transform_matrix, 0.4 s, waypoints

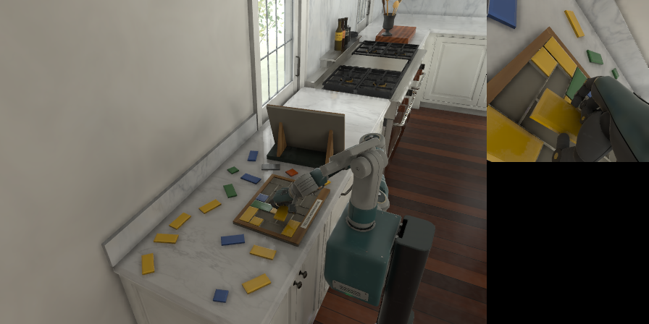R 415 -263 57, 1 -23 -97, 100 3 0, 26, tips 16 19 107, 16 75 107, 6 45 62, -10 42 56, -22 42 51. Base. Camera -98 814 1110, 45 -70 -55, -86 -51 -6
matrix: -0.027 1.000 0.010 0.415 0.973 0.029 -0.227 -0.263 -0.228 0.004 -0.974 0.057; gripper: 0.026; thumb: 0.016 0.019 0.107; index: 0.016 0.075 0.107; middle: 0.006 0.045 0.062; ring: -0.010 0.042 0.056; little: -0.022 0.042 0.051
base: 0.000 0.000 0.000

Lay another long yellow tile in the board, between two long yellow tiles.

matrix: -0.008 1.000 0.003 0.412 0.970 0.009 -0.243 -0.272 -0.243 0.001 -0.970 0.043; gripper: 0.011; thumb: 0.017 0.033 0.103; index: 0.018 0.060 0.102; middle: 0.006 0.045 0.063; ring: -0.010 0.042 0.057; little: -0.021 0.041 0.051
